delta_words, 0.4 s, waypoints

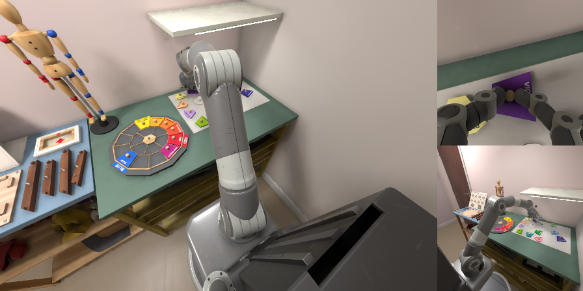R -175 508 858, -13 81 57, 97 0 23, 11, tips 0 -18 176, 30 113 166, 0 16 179, -30 111 168. Base. Camera 555, 0 79 61, 100 0 0

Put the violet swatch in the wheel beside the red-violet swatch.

R right 5 up 27 near 31 ccw 12 close 11t500504499i500497502m500494498r500505495
